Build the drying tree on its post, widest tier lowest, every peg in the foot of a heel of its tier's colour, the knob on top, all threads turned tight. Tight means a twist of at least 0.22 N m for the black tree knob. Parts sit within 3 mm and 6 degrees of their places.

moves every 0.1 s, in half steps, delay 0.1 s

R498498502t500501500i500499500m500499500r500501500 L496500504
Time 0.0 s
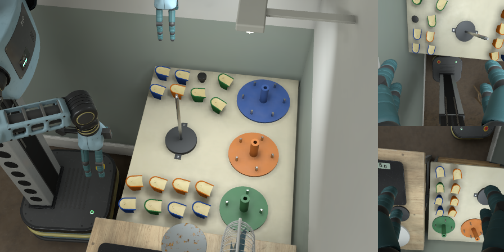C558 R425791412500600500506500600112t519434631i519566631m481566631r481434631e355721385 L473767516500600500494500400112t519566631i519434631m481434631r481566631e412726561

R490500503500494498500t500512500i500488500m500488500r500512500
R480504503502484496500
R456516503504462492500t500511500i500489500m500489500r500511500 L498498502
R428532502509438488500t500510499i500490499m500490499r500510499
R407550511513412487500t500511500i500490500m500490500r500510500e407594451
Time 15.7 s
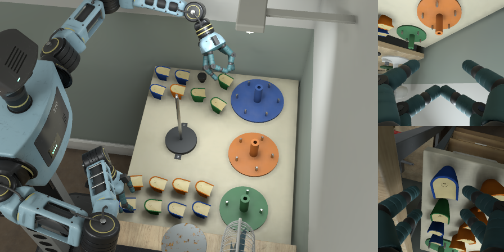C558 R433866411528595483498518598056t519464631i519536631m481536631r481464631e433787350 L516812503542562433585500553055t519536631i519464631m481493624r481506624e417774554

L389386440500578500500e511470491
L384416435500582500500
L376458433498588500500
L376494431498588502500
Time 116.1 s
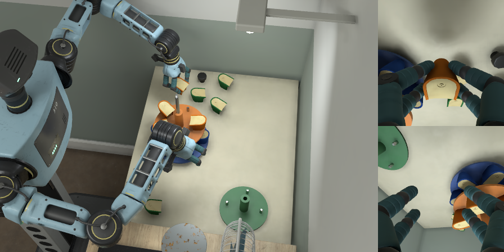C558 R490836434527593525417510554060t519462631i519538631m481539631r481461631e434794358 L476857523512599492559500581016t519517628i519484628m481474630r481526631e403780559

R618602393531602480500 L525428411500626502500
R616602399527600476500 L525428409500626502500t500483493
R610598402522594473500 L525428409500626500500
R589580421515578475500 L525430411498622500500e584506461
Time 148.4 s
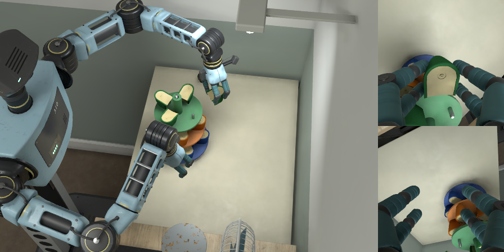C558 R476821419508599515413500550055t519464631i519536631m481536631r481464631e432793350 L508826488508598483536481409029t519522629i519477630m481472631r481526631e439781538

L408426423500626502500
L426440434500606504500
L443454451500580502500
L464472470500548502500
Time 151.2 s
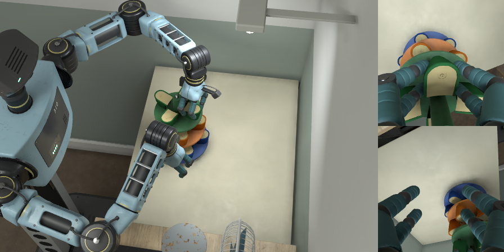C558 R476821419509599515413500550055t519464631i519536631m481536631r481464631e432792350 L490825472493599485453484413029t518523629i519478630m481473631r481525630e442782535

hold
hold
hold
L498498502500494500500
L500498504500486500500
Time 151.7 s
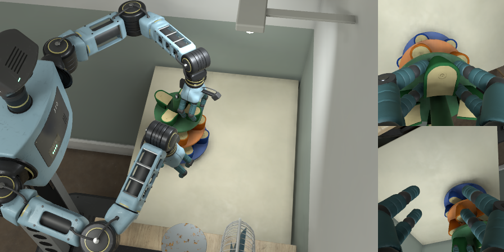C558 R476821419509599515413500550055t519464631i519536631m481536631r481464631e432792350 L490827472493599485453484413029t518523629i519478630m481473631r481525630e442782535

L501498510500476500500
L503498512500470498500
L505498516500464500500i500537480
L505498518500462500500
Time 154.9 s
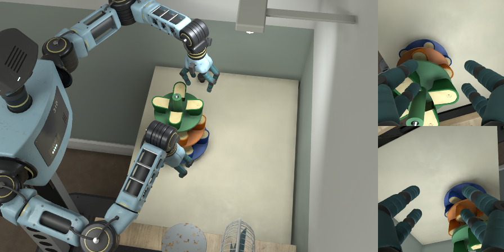C558 R476821419509599515413500550055t519464631i519536631m481536631r481464631e432792350 L498816495508600497593492464060t518539631i519462631m481461631r481538630e434777543

L499532556500366506500
L497536556500366506500
L497540558498366506500
L496548564498366506500
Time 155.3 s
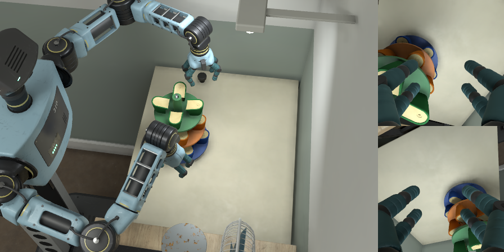C558 R476821419509599515413500550055t519464631i519536631m481536631r481464631e432792350 L498822506503600502591496542060t518539631i519462631m481461631r481538630e432779545

L496564576498366504500
L495582590498366502500
L496600602498366500500
L496612612500366500500
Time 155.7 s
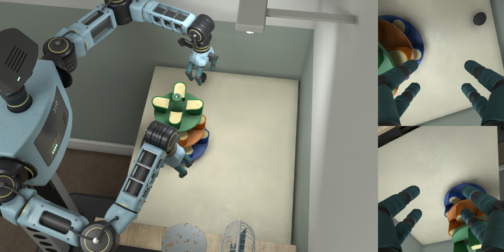C558 R476821419509599515413500550055t519464631i519536631m481536631r481464631e432792350 L498830516500600501549499587060t518539631i519462631m481461631r481538630e429781548

L495618618500366500500
L495622620502368498500
L495620616502370498500e488518505
L496612610502378498500
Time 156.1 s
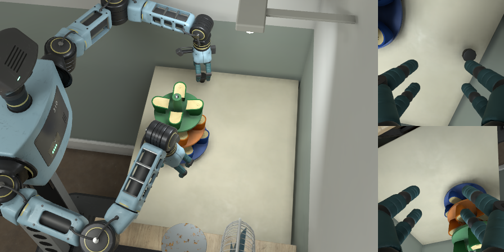C558 R476821419509599515413500550055t519464631i519536631m481536631r481464631e432792350 L498848533499600500479500598060t518539631i519462631m481461631r481538630e424785551

L497590592502398498500
L496566570502424498500
L498538540502454498500
L497518518
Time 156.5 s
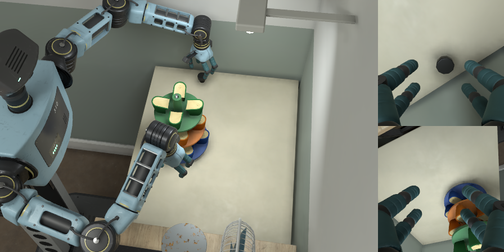C558 R476821419509599515413500550055t519464631i519536631m481536631r481464631e432793350 L498864549499600500429499570060t518539631i519462631m481461631r481538630e424788550

hold
L498500500500498498500
hold
hold
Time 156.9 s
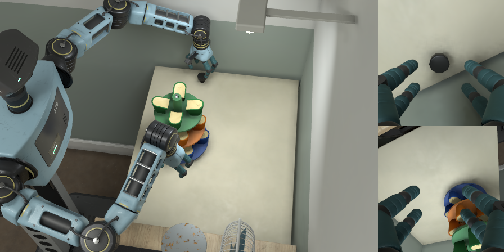C558 R476821419509599515413500550055t519464631i519536631m481536631r481464631e432793350 L498867552500600500422500562060t518539631i519462631m481461631r481538630e424789550

L498500496t500499500i500501500m500501500r500499500
L498504494t500494500i500509500m500509500r500491500
L498514494t500499500i500501500m500501500r500499500
L498526494500502500500t500492499i500511499m500511499r500489499
L498544496t500501500i500498500m500498500r500502500
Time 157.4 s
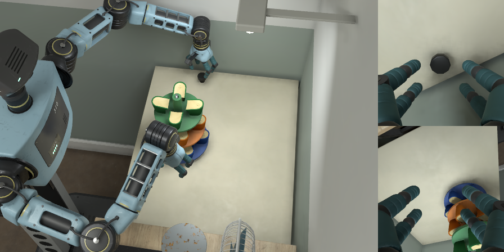C558 R476821419509599515413500550055t519464631i519536631m481536631r481464631e432792350 L498868551500600500422500563053t518535631i519466631m481466631r481534631e424789550

L498558498
L498558498r500505501
L498546498
L496528498
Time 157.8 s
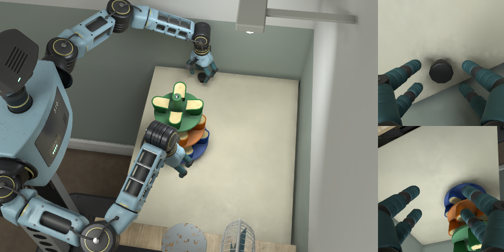C558 R476821419509599515413500550055t519464631i519536631m481536631r481464631e432792350 L498877551500600500422500563054t518536631i519465631m481465631r481535631e427793547

hold
L496504498
hold
hold
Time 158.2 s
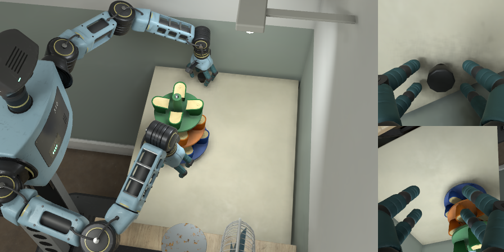C558 R476821419509599515413500550055t519464631i519536631m481536631r481464631e432792350 L498879551500600500423500563055t518536631i519465631m481464631r481536631e427794547

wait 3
L498496498
hold
hold
L498496498t500488500i500512500m500512500r500488500
hold
L498494498t500488500i500512500m500512500r500488500
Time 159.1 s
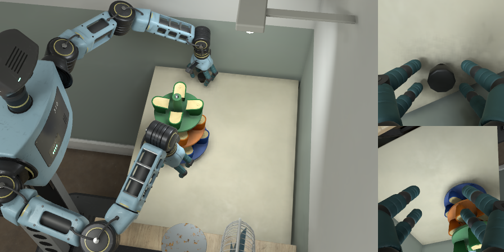C558 R476821419509599515413500550055t519464631i519536631m481536631r481464631e432792350 L498879551500600500423500563046t518531631i519469631m481468631r481532631e427794547

L498494500t500488500i500512500m500512500r500487500
L498494500t500496500i500503500m500504500r500496500
L498494500t500492498i500513496m500513496r500486496
L498494498t500496500i500504500m500505500r500495500
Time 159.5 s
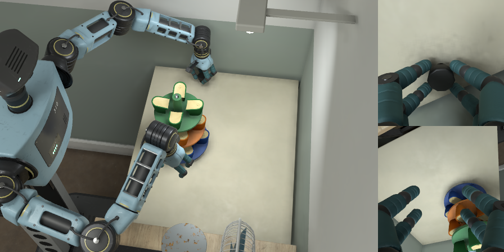C558 R476821419509599515413500550055t519464631i519536631m481536631r481464631e432792350 L498879551500600500423500563023t518519631i519480631m481480631r481520631e427793547

L498492498i500504500r500495500
L496480498t500494498i500509497m500509497r500490497
L496462496t500484492i500527487m500526487r500473486
L497432488500502498500t500476487i500537477m500537477r500464477
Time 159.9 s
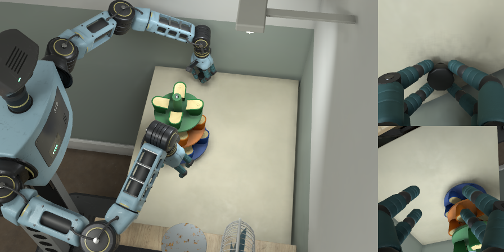C558 R476821419509599515413500550055t519464631i519536631m481536631r481464631e432792350 L498876551500600500422500563015t518515630i519484630m481484630r481515631e426792548

L498406472500508498500t500479489i500534480m500533480r500467480
L499386444500516500500i500534479m500533479r500467479
L499378416500524500500m500529482r500471482
L500376392500530502500i500533480m500526484r500473484
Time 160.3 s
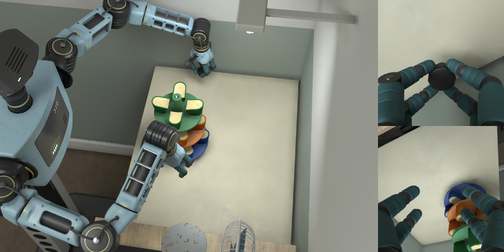C558 R476821419509599514413500550055t519464631i519536631m481536631r481464631e432793350 L498864546501600500426501567013t521514629i519485630m481490628r481511628e424789550

L499378378500534502500t497481490i500532480m500524485r500474484
L500378370500536502500
L498380368500536500500
L494378367500536500500e542474474
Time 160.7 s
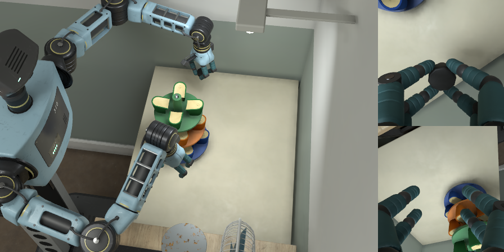C558 R476821419508599515413500550055t519464631i519536631m481536631r481464631e432792350 L499845528500600500438500579013t521514629i519485630m481490628r481511629e424785550

L488380369500538500500e544470470
L471378372500538502500
L455380379500538502500
L439380382500536502500i501533479m501524485r501474484
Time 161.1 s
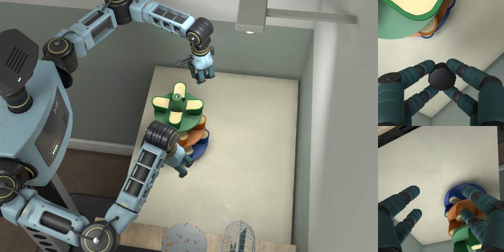C558 R476821419509599514413500550055t519464631i519536631m481536631r481464631e432792350 L496824506501600500457500590013t521514629i519485630m481490628r481511629e431779546

L428380388500536502500i501533479m501524485r501474484
L422382389500536502500i501533480m501524486r501474485
L420390393500536502500i501533480m501524486r501474485e530454468
L429418408500532502500i501533479m501524486r501474484e524446469
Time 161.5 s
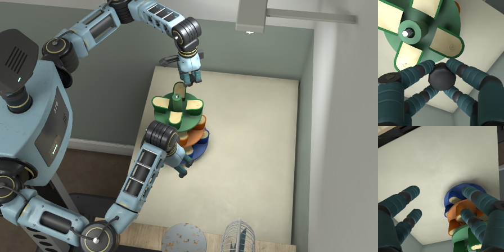C558 R476821419509599514413500550055t519464631i519536631m481536631r481464631e432792350 L487809491501600500472500596013t521514629i519485630m481490628r481511629e434776543

L440450424500526502500i501533479m502524486r502473484e513450479
L459486450500518502500i502533479m502524486r502473484
L476510471i502533479m502524486r502474484
L489516487i502533479m502524486r502474484
